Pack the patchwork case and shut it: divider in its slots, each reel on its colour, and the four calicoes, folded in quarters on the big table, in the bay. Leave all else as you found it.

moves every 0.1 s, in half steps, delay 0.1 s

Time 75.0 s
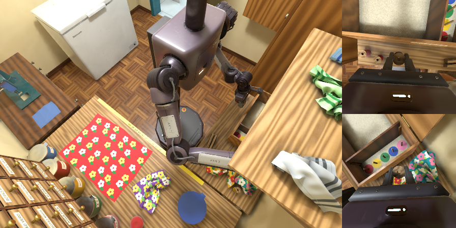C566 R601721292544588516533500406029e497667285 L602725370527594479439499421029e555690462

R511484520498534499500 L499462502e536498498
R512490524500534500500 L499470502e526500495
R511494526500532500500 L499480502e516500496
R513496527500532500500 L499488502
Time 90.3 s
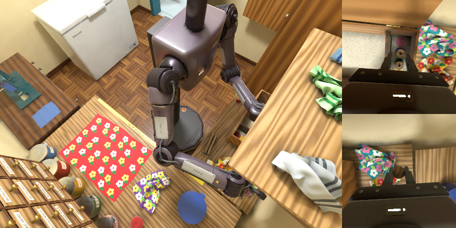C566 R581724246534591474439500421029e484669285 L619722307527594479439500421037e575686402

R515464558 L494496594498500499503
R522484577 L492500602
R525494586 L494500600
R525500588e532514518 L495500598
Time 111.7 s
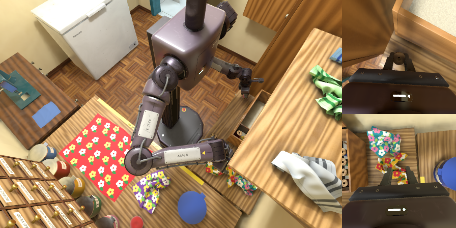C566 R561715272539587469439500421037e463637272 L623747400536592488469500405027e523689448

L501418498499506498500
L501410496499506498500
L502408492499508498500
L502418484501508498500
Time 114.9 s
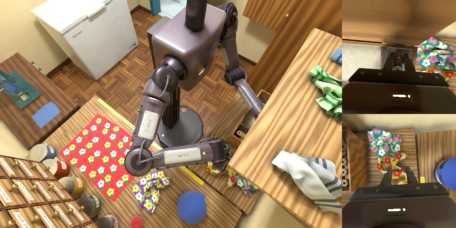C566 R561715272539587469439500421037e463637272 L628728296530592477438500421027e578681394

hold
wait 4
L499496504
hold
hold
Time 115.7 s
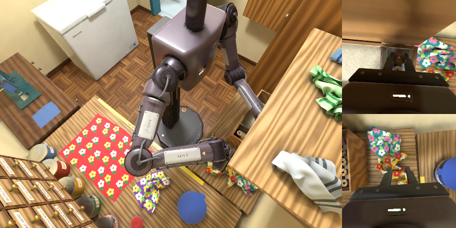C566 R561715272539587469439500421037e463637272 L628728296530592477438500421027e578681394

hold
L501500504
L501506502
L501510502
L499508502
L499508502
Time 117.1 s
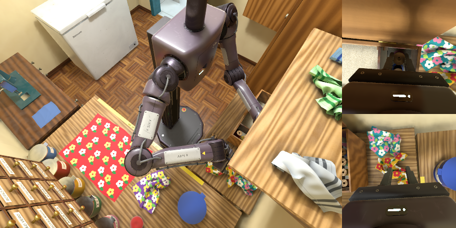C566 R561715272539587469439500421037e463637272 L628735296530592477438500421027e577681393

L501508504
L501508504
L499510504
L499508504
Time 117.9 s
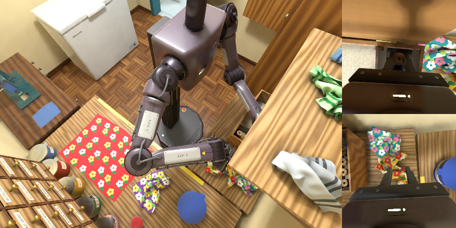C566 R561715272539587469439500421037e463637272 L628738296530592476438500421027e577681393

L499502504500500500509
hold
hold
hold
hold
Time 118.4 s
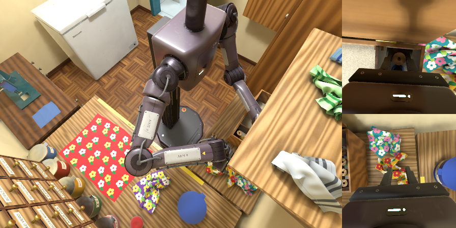C566 R561715272539587469439500421037e463637272 L628739296530592477438500421037e577681393

hold
hold
L501490502
L501478502
L499464504
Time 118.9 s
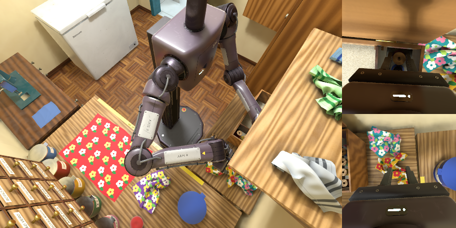C566 R561715272539587469439500421037e463637272 L628738296530592477438500421036e577681393

L499454504
L499446504
L500440506
L501446517
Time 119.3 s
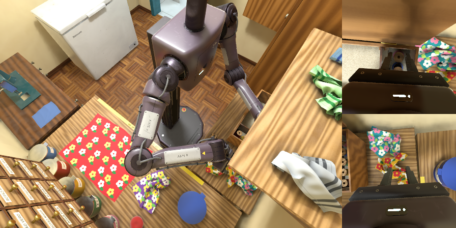C566 R561715272539587469439500421037e463637272 L628730296530592476438500421036e578681394

L501456532
L501472556498500499500
L503484578497500497500
L504490590495500495500
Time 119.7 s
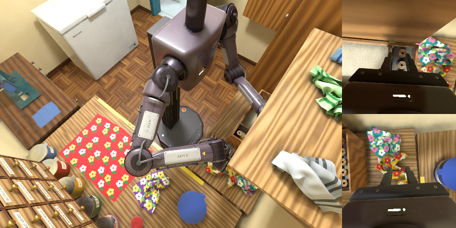C566 R561715271539587469439500421037e463637272 L629719303530592476438500421036e578684400

L502492594
L502494594497500497500
L503494592497498495500
L503494592497498495500
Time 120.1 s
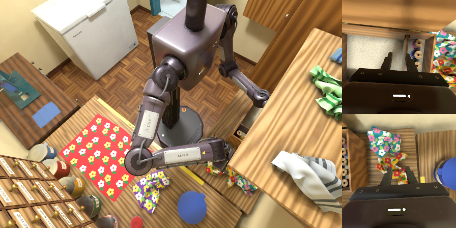C566 R561715272539587469439500421037e463637272 L629717321533591473438499421036e574692417

L504494595497500495500
L504494595497500495500
L503492592497500497500
L502494582497500497500
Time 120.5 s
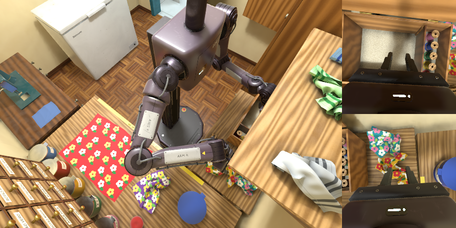C566 R561715272539587469439500421037e463637272 L630716343537588471438500421036e565695434

L502496567
L502496551499500498500
L501498534
L501498517
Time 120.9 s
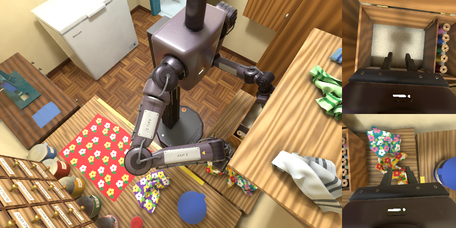C566 R561715272539587469439500421037e463637272 L631715358538587469438499421036e552696440

hold
L499500504
hold
hold
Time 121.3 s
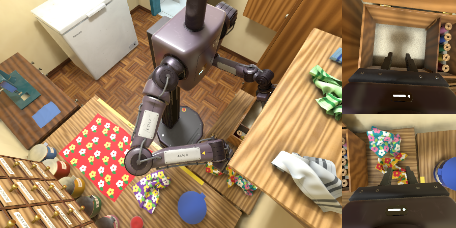C566 R561715272539587469439500421037e463637272 L631715360539587469438499421036e551696440

B500500497
B500499491
B499498483
B499496477
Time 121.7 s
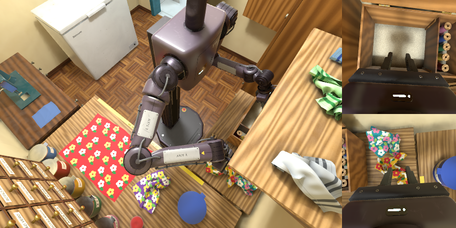C566 R560715271539587469438500422037e461637273 L630715359538587468437499422036e551696440

B499496471
B498495464
B498494458
B498493453
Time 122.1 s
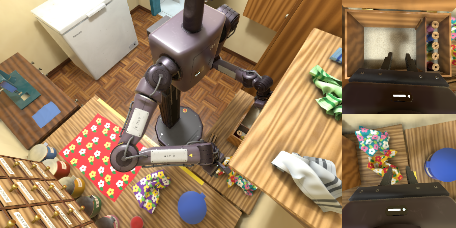C566 R547715265536587465431500428037e449637276 L625715347535587465431499428036e553696435

B498493448
B497493442
L499498502 B497492438
B497491433
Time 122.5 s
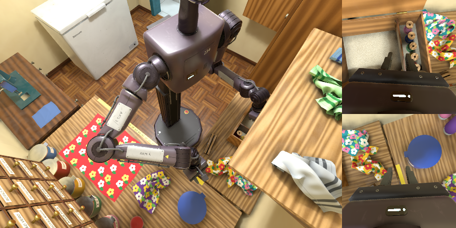C566 R522715258530587460420500440037e427637285 L612715326529587460420499440036e555696425

B496490430
B496490427
B496490424
B496490421
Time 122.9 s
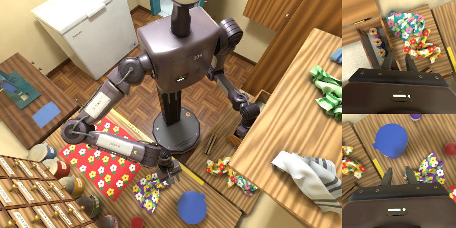C566 R488715256521587454409500458037e400637302 L590715302520587455409499459036e556696411

B496489419
B496489419
B496489418
B496489417
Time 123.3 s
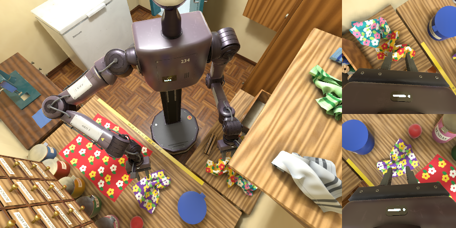C566 R448715262509587451402500482037e375637328 L559715282508587451402499482036e553696395

B496489417
B496489419
B496490421
B496490422
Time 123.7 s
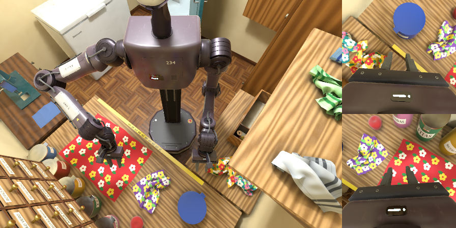C566 R411715278496587450400500508037e357637360 L523715269496587451400499508036e546696380

B496490424
B496490428
B497491431
B497491435
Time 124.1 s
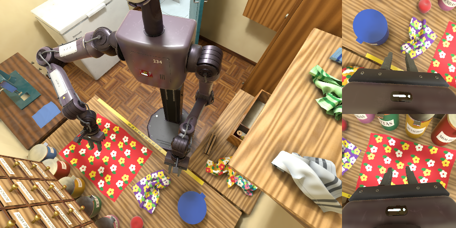C566 R381715301485587452405500531037e348637393 L488715266484587453405499531036e536696368

B497492440
B497493445
B498493449
B498494455
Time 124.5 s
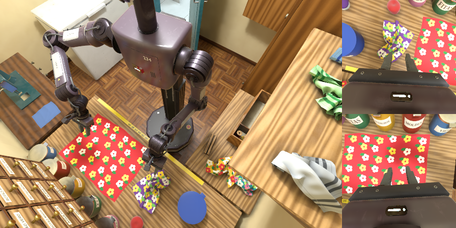C566 R361715324476587456412500548037e347637421 L460715269476587457412499548036e527696361

B498495461
B498496467
B499496473
B499497479
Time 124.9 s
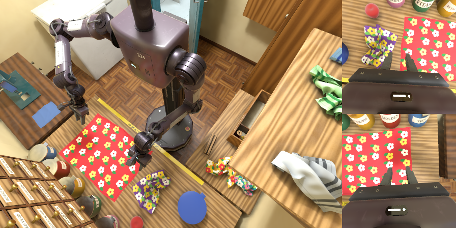C566 R351715341471587460419500559037e349637439 L442715274470587460419499559036e520696357

B500498486
B500499493
hold
hold
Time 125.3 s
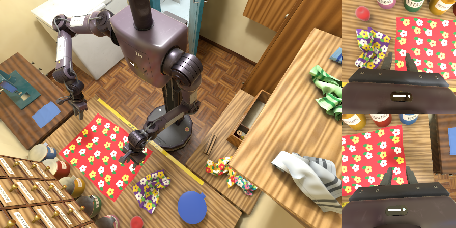C566 R348715347469587461422500562037e350637446 L435715277468587462422499563036e517696356

hold
hold
hold
R502502501 L502502501
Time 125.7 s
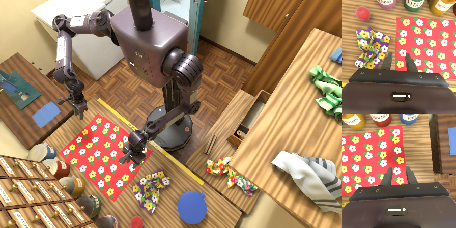C566 R348715347469587461422500562037e350637446 L436715277468587462422499563036e517696356

R502514501e499518496 L502514501e497516497
R504530501e499534498 L504532501e497534497
R504542501e499544498 L504544499e496544499
R502550501e501548496 L502550501e498542501
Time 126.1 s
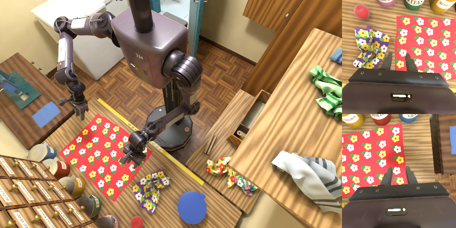C566 R348719347469587461422500562037e350640446 L436719277468587462422499563036e517700356

R502548501e501546496 L502548501e500540500
R502540501e499542498 L502542501e499540498
R502536501e499540498 L504536499e497542497
R502536501e499542498 L504536501e496542499
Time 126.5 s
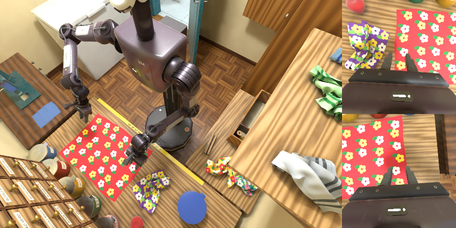C566 R348730347469587461422500562037e350650446 L436730277468587462422499563036e517709356

R504534501e499542498 L502536501e495542496
R504526501e499536498 L502526501e493540494
Re499520498 L502510501
hold
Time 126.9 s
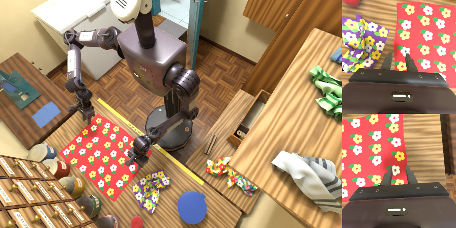C566 R348737347469587461422500563037e350659446 L436737277468587462422499563036e517718356

hold
hold
R502500499
R501500498 L501500498
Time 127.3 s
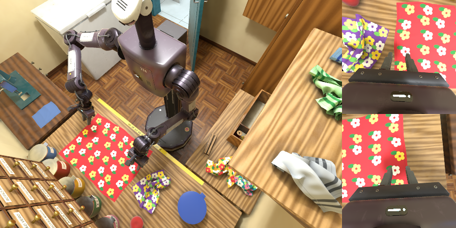C566 R348737347469587461422500562037e350659446 L436737277468587462422499563036e517719356

R494500490 L494502490
R485502479 L488502482
R472504465 L478504469500498500500
R462506452500498500500 L468508458
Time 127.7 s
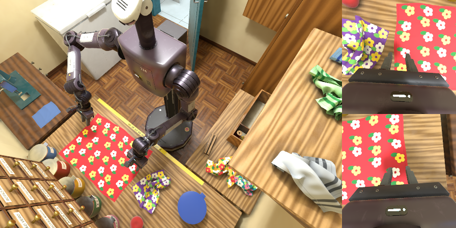C566 R347738346469587461422500562037e349660444 L434738275468587462422499563036e514719354

R454506443502498499500 L462508452501498498500
R450506440 L459508447
R449508438500498500500 L458508444500498500500
R449508438500498500500e498506433 L457510446502498501500
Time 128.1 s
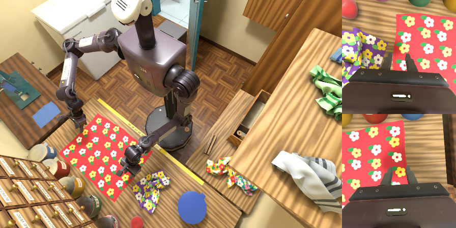C566 R336740333470587462421500562037e348664433 L425740264470587462421500562036e505718344

R449506438500498500500 L457508446
R449506438500498500500 L458508444500498500500
R451508438 L459508447
R451506438500498500500 L460508449500498500500
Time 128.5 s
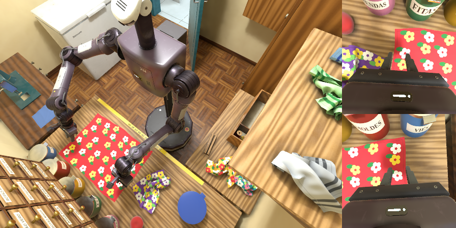C566 R323742319471588462420500560037e348665419 L415742251471588462420500560036e494715334

R454506443502498501500 L465510455
R460510451 L470512460500498500500
R468516458500500500500 L476516466
R474520466 L481518472
